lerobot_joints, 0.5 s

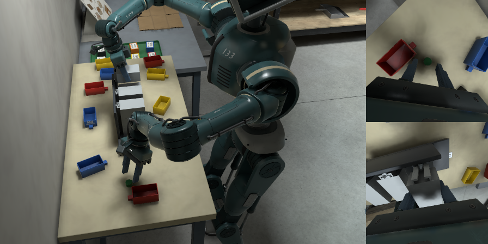R joints 102 48 -105 96 -71 94 48, 432 -240 1062, -26 0 -97, -1 -100 0, 55. L joints 96 31 -122 108 66 -71 -61, 461 163 930, 28 20 -94, 56 -83 -1, 46. Torso joints 478. Base. Camera 431 971 1875, -14 -73 -67, -98 18 0
{"right_j1.pos": 102.3, "right_j2.pos": 47.8, "right_j3.pos": -105.0, "right_j4.pos": 96.5, "right_j5.pos": -71.4, "right_j6.pos": 93.7, "right_j7.pos": 47.5, "right_grip.pos": 50, "left_j1.pos": 95.9, "left_j2.pos": 30.7, "left_j3.pos": -121.5, "left_j4.pos": 108.1, "left_j5.pos": 66.3, "left_j6.pos": -70.5, "left_j7.pos": -60.6, "left_grip.pos": 42, "t1.pos": 477.7, "forward.pos": 0.0, "left.pos": 0.0, "turn_left.pos": 0.0}

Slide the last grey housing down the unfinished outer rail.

{"right_j1.pos": 101.5, "right_j2.pos": 47.8, "right_j3.pos": -105.3, "right_j4.pos": 96.5, "right_j5.pos": -72.0, "right_j6.pos": 92.9, "right_j7.pos": 47.4, "right_grip.pos": 41, "left_j1.pos": 95.5, "left_j2.pos": 30.4, "left_j3.pos": -121.6, "left_j4.pos": 107.4, "left_j5.pos": 66.1, "left_j6.pos": -70.2, "left_j7.pos": -60.8, "left_grip.pos": 42, "t1.pos": 477.7, "forward.pos": -0.1, "left.pos": 0.0, "turn_left.pos": 0.0}
